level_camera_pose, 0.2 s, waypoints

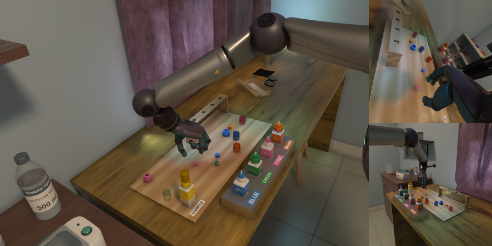R -26 552 698, 1 100 -1, 95 -1 30, 37, tips 15 21 124, 24 73 125, 6 73 126, -10 40 66, -21 39 60. Base. Camera 635, -5 54 84, 100 9 0
R493638425501600499595499530037t500500500i500500500m500500500r500500500l500500500 B500500500

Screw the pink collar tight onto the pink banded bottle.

R466643417500600500543500590038
